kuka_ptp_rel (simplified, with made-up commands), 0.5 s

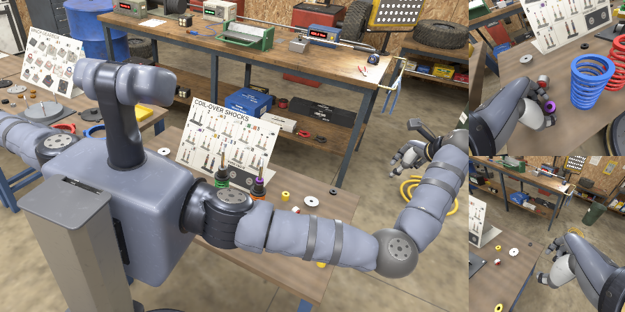R joints 74 83 -46 70 106 -82 -4, 500 -561 1122, 1 39 -92, 100 -1 1, 28, tips 15 17 124, 16 76 125, 7 43 74, -10 40 66, -21 39 60. L joints 90 84 -132 99 145 -21 -46, 419 388 779, -11 -37 -92, -96 29 0, 22, tips 15 -21 124, 15 -73 125, 6 -43 74, -10 -40 66, -22 -39 60. Torso joints 671. Base. Camera -372 -400 1687, 75 29 -60, 39 -92 5

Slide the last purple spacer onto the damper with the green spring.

R: PTP_REL {A1 0.02, A2 -0.07, A3 0.00, A4 -0.06, A5 -0.06, A6 -0.01, A7 -0.01}
R: GRIP(27.8)
L: PTP_REL {A1 -0.88, A2 -0.35, A3 0.24, A4 -0.26, A5 1.44, A6 0.41, A7 -1.45}
L: GRIP(0.0)
L: SET_thumb({thumb_x 1.4, thumb_y -11.7, thumb_z -1.5})
L: SET_index({index_x 1.3, index_y 11.9, index_z -1.6})
L: SET_middle({middle_x 0.0, middle_y 0.8, middle_z -2.7})
L: SET_ring({ring_x 0.8, ring_y 0.1, ring_z -2.5})
L: SET_little({little_x 0.2, little_y 0.0, little_z -3.1})
